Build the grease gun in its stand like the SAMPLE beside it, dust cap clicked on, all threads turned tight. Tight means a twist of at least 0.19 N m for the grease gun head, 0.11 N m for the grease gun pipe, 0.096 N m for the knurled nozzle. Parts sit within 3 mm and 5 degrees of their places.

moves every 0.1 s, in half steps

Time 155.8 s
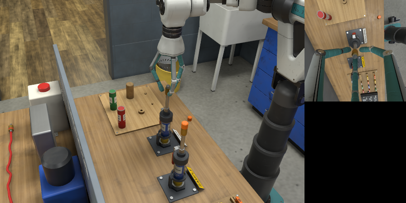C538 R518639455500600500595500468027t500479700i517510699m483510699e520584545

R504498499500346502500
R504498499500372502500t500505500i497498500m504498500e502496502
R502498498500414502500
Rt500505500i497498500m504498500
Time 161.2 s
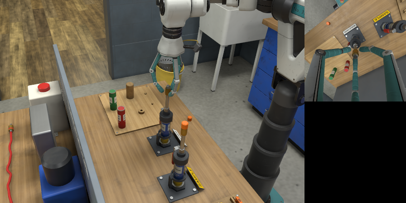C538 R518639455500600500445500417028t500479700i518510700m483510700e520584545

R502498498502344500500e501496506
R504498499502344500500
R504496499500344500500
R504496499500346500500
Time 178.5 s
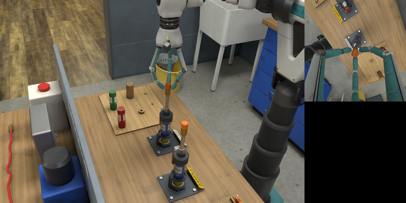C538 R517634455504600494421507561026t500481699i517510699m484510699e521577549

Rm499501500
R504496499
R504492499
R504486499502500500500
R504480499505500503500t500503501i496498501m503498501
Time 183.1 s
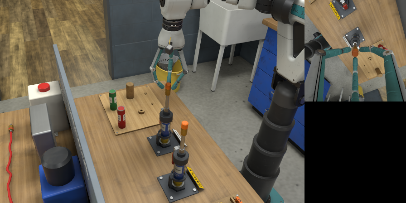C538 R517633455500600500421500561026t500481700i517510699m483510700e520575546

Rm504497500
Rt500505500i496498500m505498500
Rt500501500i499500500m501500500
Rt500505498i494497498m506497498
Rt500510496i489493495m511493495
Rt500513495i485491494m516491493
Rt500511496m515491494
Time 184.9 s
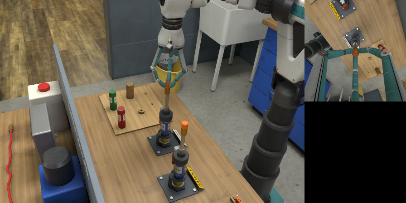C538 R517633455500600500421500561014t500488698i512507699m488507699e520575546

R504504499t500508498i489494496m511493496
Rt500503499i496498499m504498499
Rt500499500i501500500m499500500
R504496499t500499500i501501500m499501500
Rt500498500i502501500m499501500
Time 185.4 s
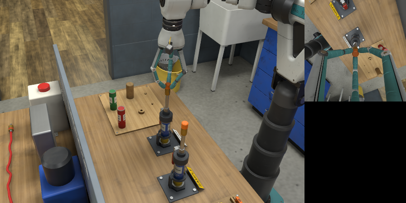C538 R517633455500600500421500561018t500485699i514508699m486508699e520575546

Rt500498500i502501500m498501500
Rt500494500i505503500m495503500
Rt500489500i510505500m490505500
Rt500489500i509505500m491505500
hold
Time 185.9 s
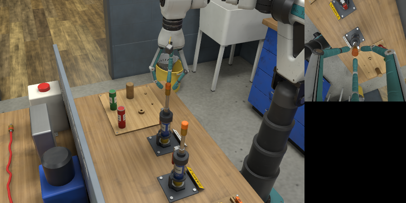C538 R517633455500600500421500561036t500476699i521512699m479512699e520575546

hold
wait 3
R502496498
R502488498
R504478499
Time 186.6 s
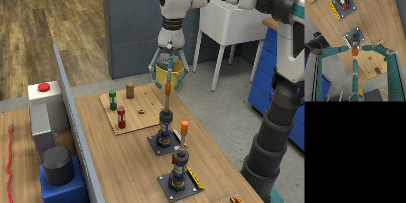C538 R517632455500600500421500561044t500472699i525514699m475514699e520575546

R512462501
R521448507
R542436515e506460518
R562432524e513434527
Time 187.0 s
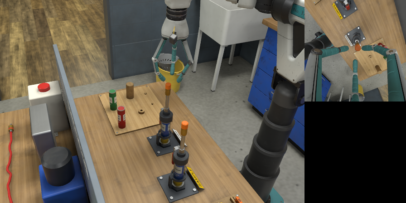C538 R521625457500600499421500561044t500472699i525514699m475514699e520572546

R580432529e516432532
R585438532
R574450528
R553464519e513464523
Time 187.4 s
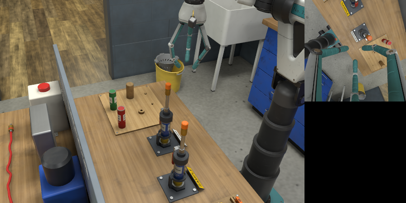C538 R533615462499600499421500561044t500472699i525514699m475514699e522561550

R532480511
hold
R508496500
hold
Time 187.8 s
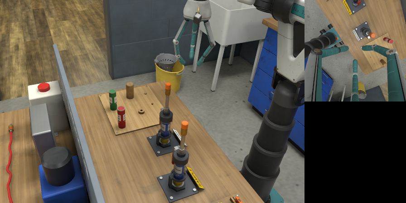C538 R536613463500600500421500561044t500472699i525514699m475514699e523558551

hold
hold
hold
hold
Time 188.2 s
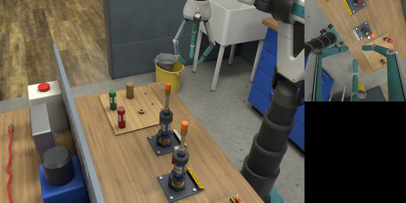C538 R536613463500600500421500561044t500472699i525514699m475514699e523558551

hold
hold
hold
hold
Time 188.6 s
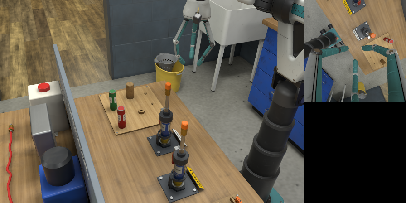C538 R536613463500600500421500561044t500472699i525514699m475514699e523558551

done
